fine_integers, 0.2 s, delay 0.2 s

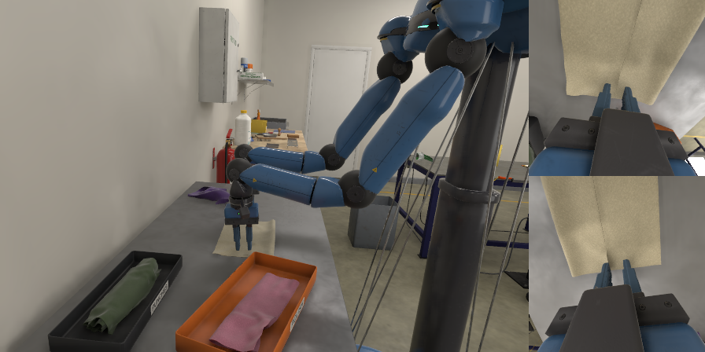R 550 -145 29, -12 26 -96, 99 6 -11, 24. L 529 99 27, -9 0 -100, -99 -6 9, 24. Base. Camera 418 998 469, 7 -97 -24, -100 -8 5
55033,-14479,2905,-19796,-20683,-1502,2366,52859,9874,2742,22360,-21088,-1012,2370,0,0,0

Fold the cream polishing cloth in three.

57753,-13216,4805,-20619,-21737,-866,2366,56159,9779,4732,22672,-21377,-432,2370,-2,11,2
